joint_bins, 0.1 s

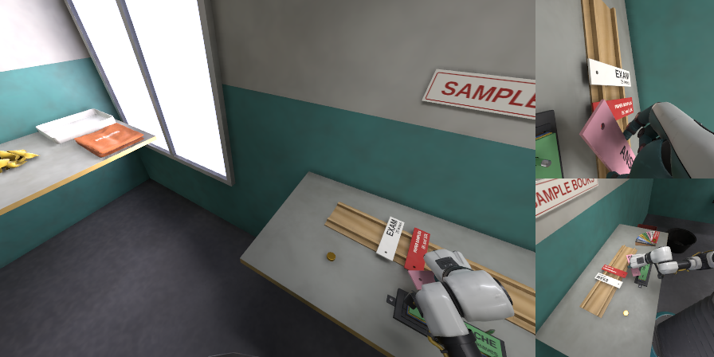R joints -10 32 124 -1 -73 -1, 401 -414 92, 9 -54 -84, 99 13 2, 29, tips 15 16 124, 16 75 125, 6 45 63, -10 43 56, -22 42 51. Torso joints 409. Base. Camera 79 7 662, 76 11 -64, 14 -99 0

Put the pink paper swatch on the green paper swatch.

128 120 130 114 119 134 38 128 128 128 128 128 128 128 128 128 128 128 128 128 128 128 128 128 128 128
